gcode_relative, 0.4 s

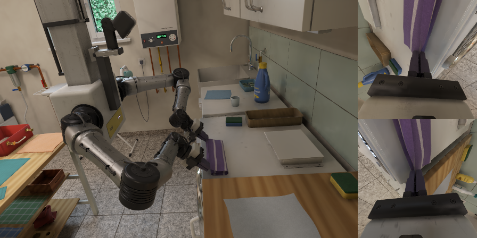R 499 -168 897, 72 -2 -69, 69 -2 72, 2. L 505 69 897, 72 -2 -69, -69 2 -72, 2. Base. Camera 506 -961 1499, -11 90 -42, 99 6 -12

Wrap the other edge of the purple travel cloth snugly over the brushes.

T1 G91 G1 X-7.0 Y-0.1 Z-10.0 A0.1 B-1.1 C0.0 S17.9
T2 G91 G1 X-7.2 Y0.9 Z-10.2 A-0.1 B-1.5 C-0.1 S17.9
